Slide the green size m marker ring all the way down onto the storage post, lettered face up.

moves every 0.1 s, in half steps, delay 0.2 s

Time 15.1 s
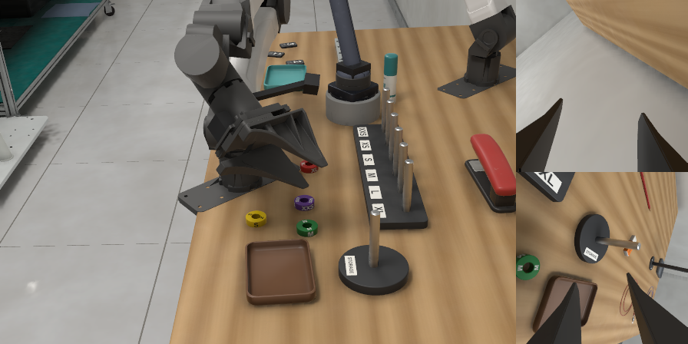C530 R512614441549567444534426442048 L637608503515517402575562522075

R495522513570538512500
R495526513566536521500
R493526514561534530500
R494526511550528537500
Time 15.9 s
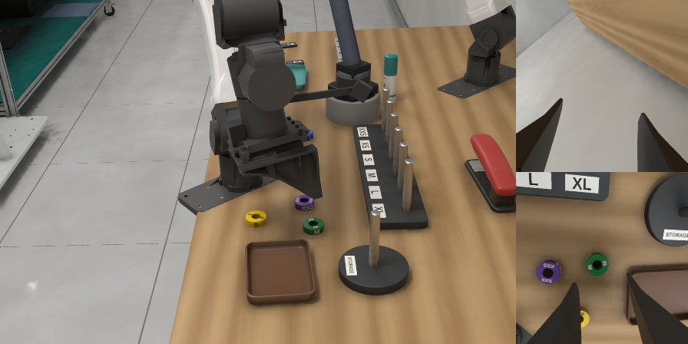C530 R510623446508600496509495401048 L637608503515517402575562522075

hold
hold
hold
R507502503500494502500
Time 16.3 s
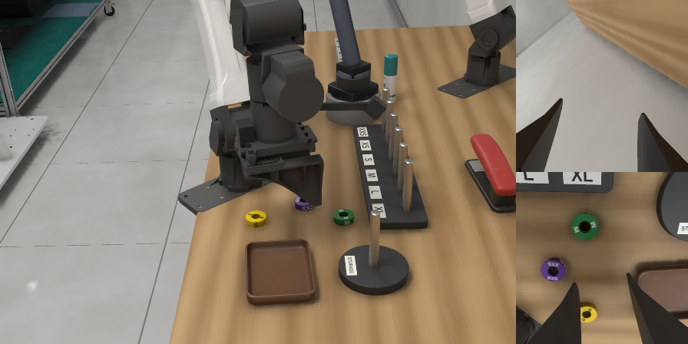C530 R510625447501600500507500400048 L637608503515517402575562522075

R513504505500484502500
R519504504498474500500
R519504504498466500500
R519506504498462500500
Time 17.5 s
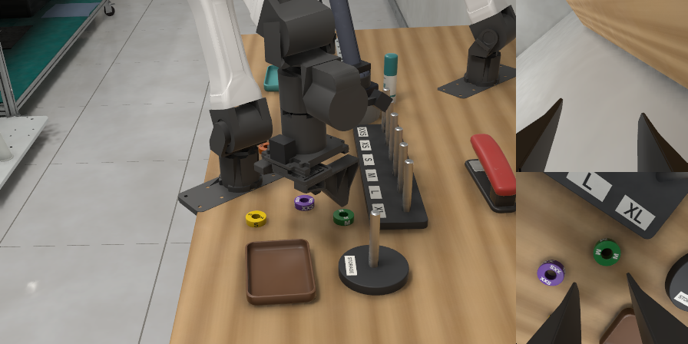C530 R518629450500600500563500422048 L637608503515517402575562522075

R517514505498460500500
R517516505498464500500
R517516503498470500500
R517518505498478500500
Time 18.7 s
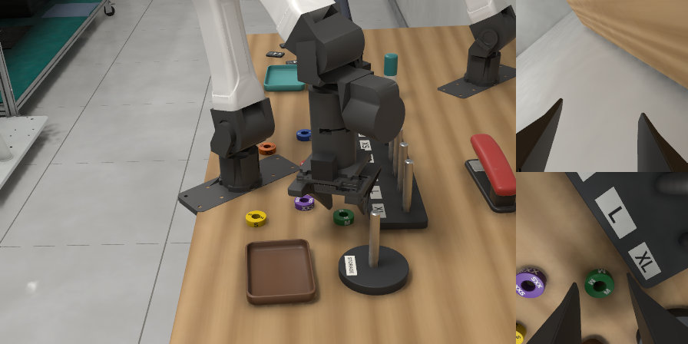C530 R523635452501600498586498449039 L637608503515517402575562522075

R494510499
R498510498
R498512498
hold
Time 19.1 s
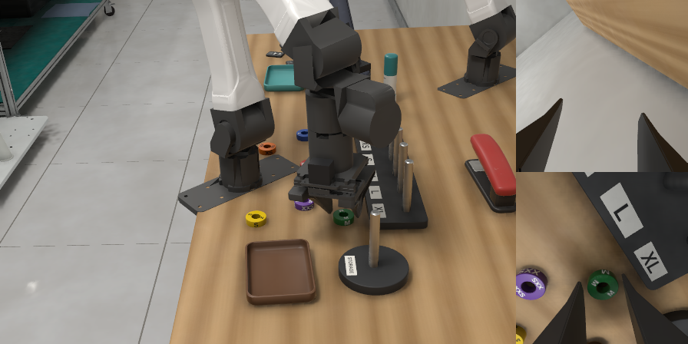C530 R523636452501600497586498449039 L637608503515517402575562522075

hold
hold
R498502502502500502486
hold
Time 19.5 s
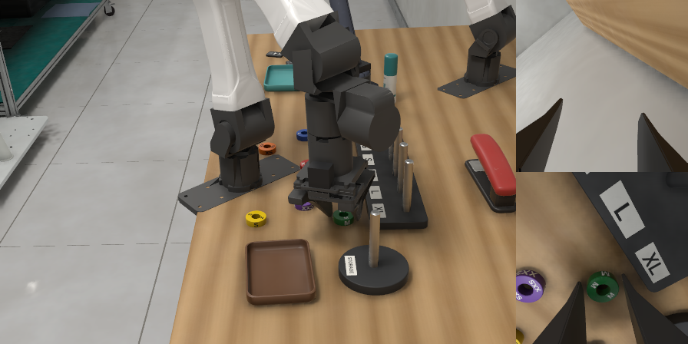C530 R522637452501600497586498449039 L637608503515517402575562522075

R498502500500500500500
R498502500500500500493
R498502500500500500492
hold
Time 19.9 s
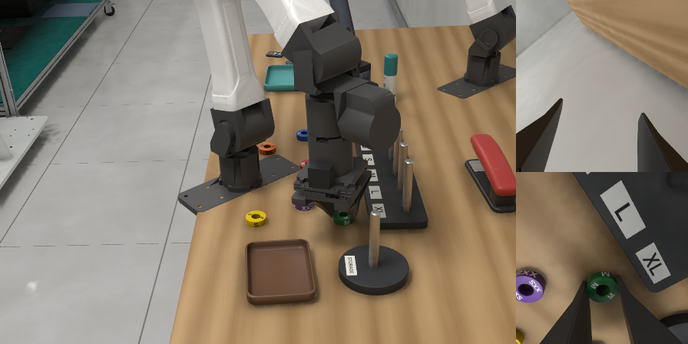C530 R522637452500600498586498449029 L637608503515517402575562522075

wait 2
R500484498
R499462496500502500500
R501436485500508500500
R503416473500514498500
R503408456498522498500
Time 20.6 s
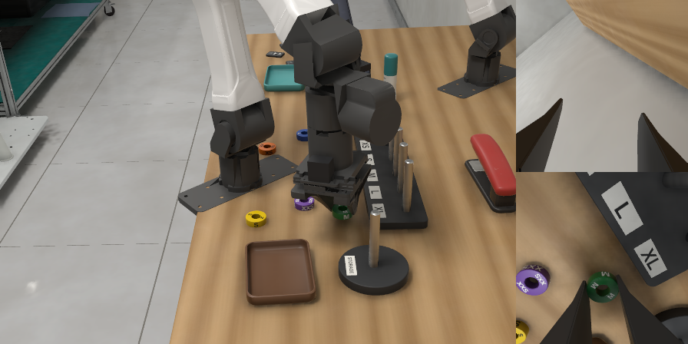C530 R522631451500600498585499448029 L637608503515517402575562522075

R501410445498530500500
R500420431500536500500
R498432421502538500500
R499450416500536500500
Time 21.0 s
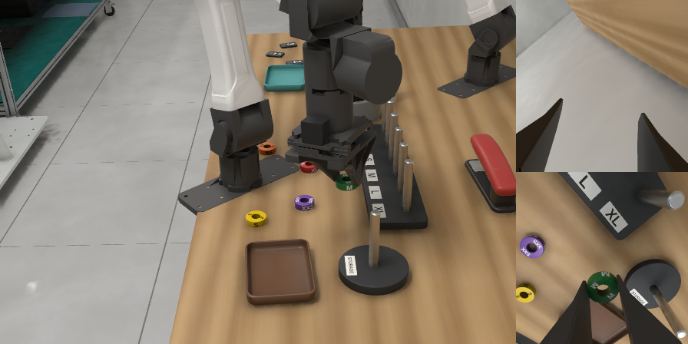C530 R523615441500600497575498433029 L637608503515517402575562522075

R501464416500532500500
R502482422500526500500
R502494428500520500500
R503504446500512500500
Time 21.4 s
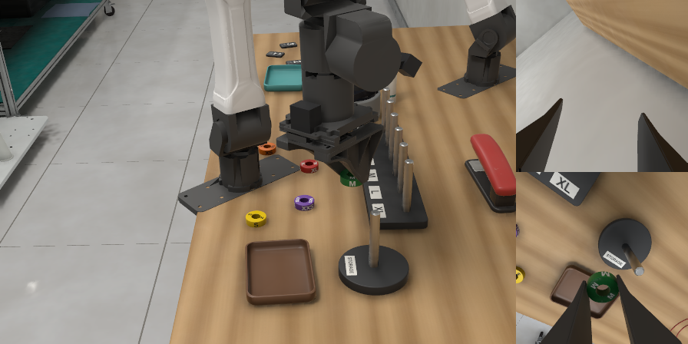C530 R523607426499600497559498419029 L637608503515517402575562522075

R502508461500508500500
R501506477
hold
hold
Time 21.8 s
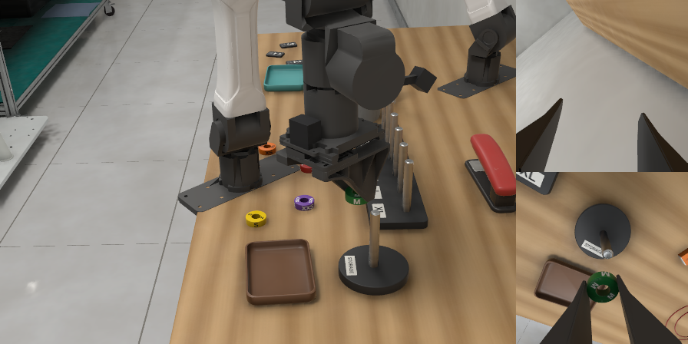C530 R523609419499600498554499416029 L637608503515517402575562522075

hold
R512504500502504502500
R525508503505506503500
R530512506505506505500
R530514508505506505500
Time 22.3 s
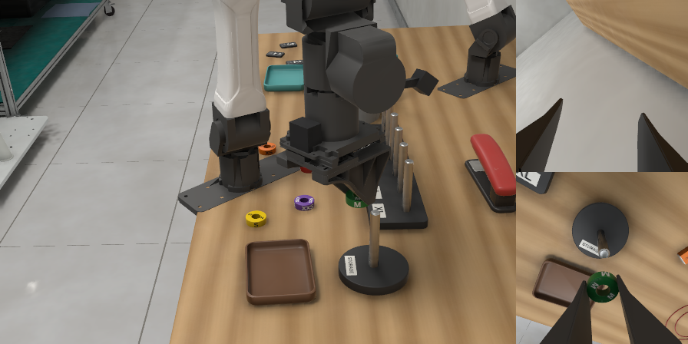C530 R525609419498600499553500415029 L637608503515517402575562522075

R522514508
R513514503502504502500
R506510501
hold
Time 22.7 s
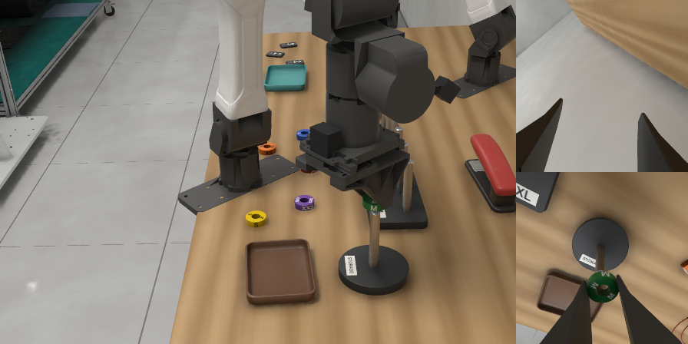C530 R529611420496600502551503414029 L637608503515517402575562522075

R500506502
hold
R500506502
R498506500
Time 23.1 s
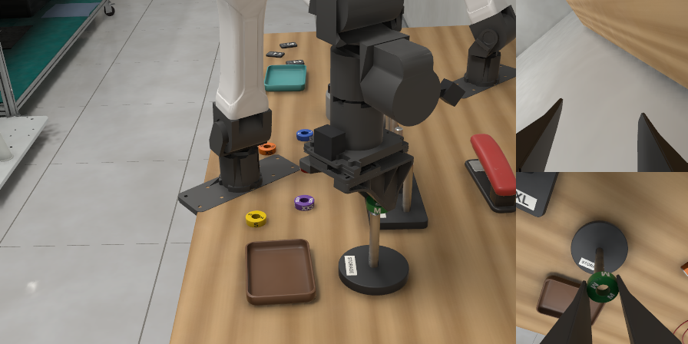C530 R530612420496600502550503413029 L637608503515517402575562522075

R494506501500500500500
R495506503
R492506502
hold
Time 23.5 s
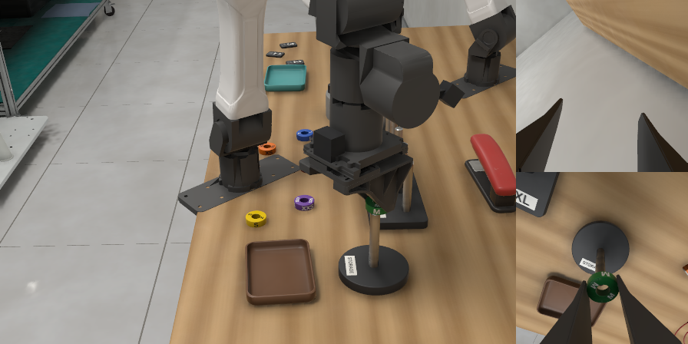C530 R529613420496600502550504413029 L637608503515517402575562522075

R498498498498500498500
hold
hold
R498504500
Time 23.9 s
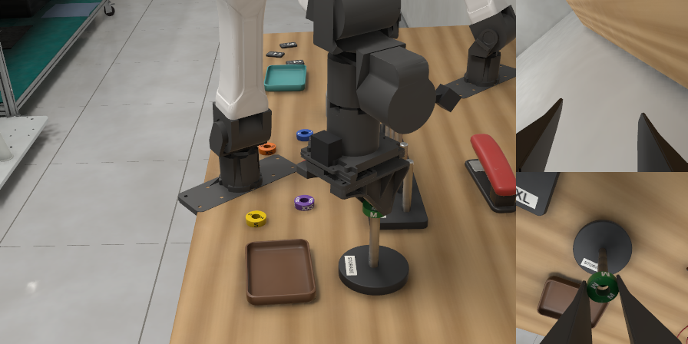C530 R529613420496600502550504413029 L637608503515517402575562522075

R498510500500500500500
R496514501
R498514500
R498510500
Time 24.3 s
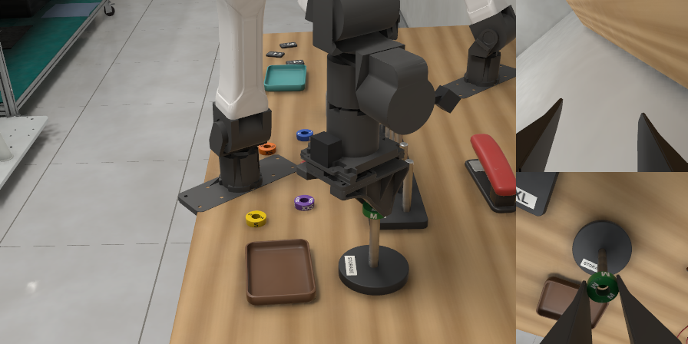C530 R529614420496600502550503413029 L637608503515517402575562522075

hold
hold
R498518500
R498534500
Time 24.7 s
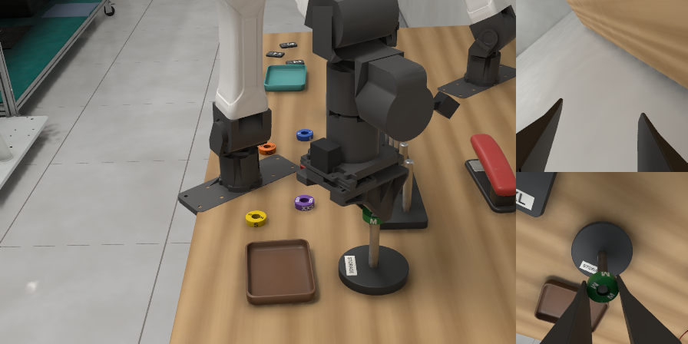C530 R529616420496600502550503413029 L637608503515517402575562522075

R496544499
R496548499
R498548498
R498548498
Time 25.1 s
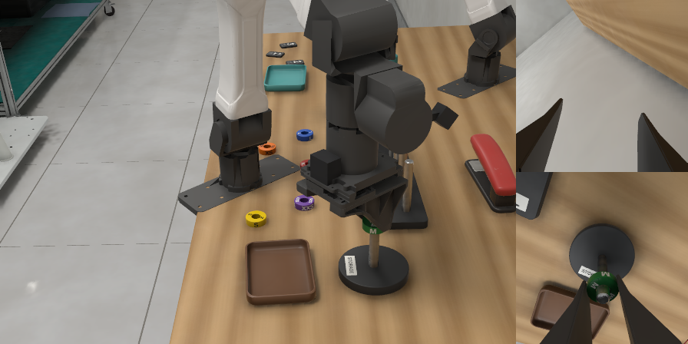C530 R529621420497600502550503413029 L637608503515517402575562522075

R498546498
R498544498
R498538498500500502500
R496532499
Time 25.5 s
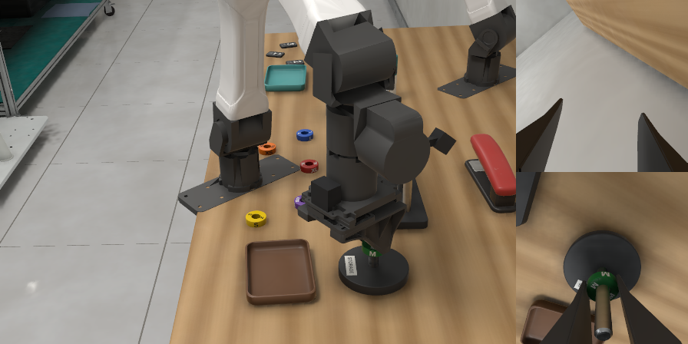C530 R529630420497600502550503413029 L637608503515517402575562522075

R495522497
hold
hold
R498510498500500500521
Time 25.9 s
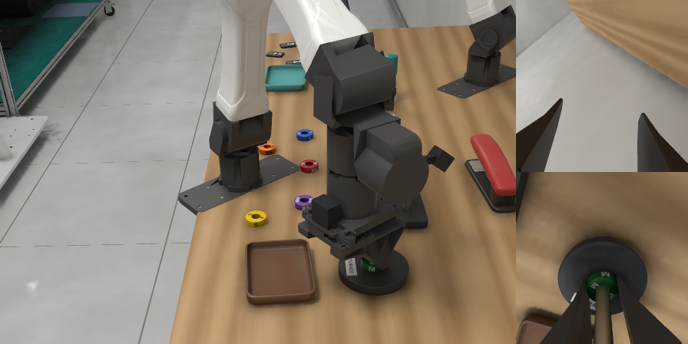C530 R529634420497600502550504413029 L637608503515517402575562522075

R498510498
hold
hold
hold
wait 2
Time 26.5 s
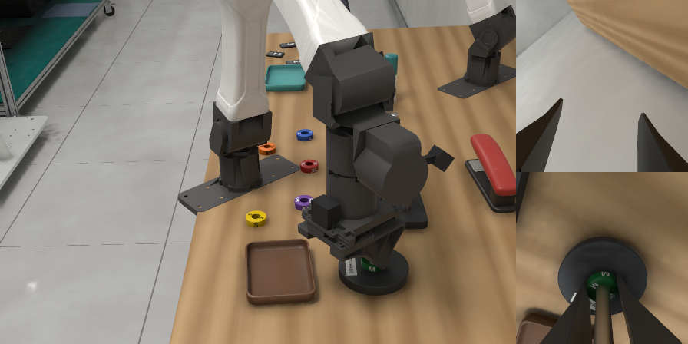C530 R529634420497600502550503413049 L637608503515517402575562522075

hold
R494500499
R491484498
R486458491
R482428481
R476410474
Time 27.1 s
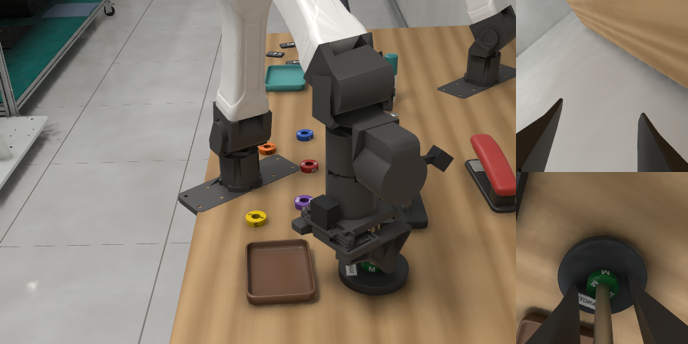C530 R528632420496600503550505413050 L637608503515517402575562522075

R470408474
R469420478
R470432482
R474442485
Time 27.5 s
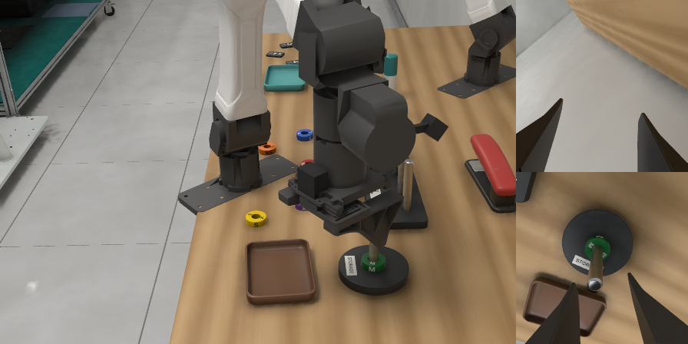C530 R523617416496600502550504413050 L637608503515517402575562522075

R479456486
R484474491
R491488496
hold
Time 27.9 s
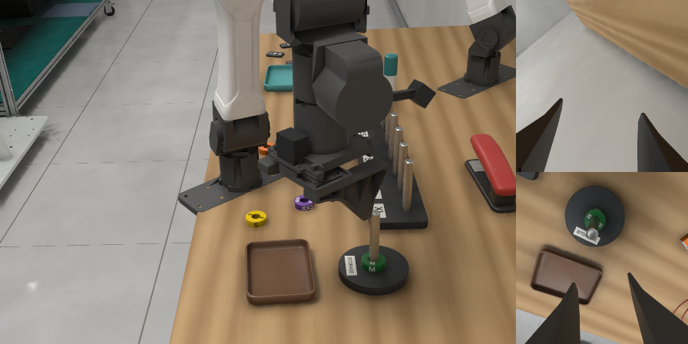C530 R519607413497600502550503413050 L637608503515517402575562522075

hold
hold
hold
hold
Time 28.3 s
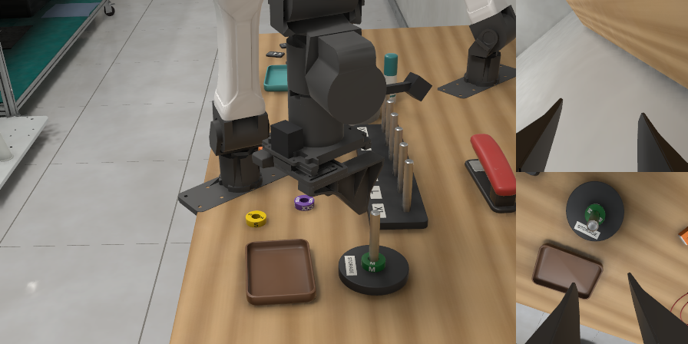C530 R519606413497600502550503413050 L637608503515517402575562522075

hold
hold
hold
hold
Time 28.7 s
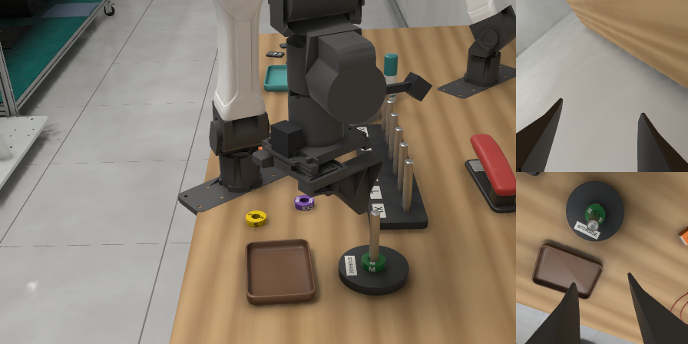C530 R519606413497600502550503413050 L637608503515517402575562522075

hold
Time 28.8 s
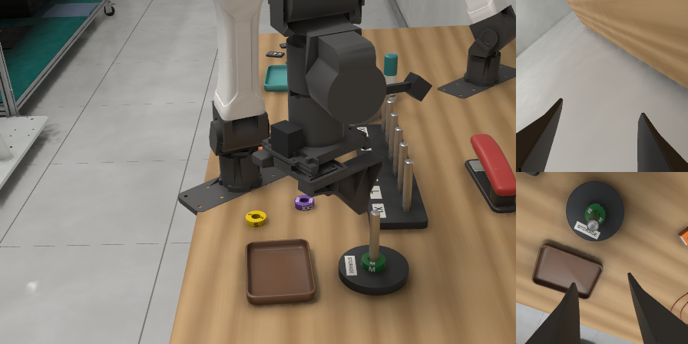C530 R519606413497600502550503413050 L637608503515517402575562522075

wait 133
R498502498
done
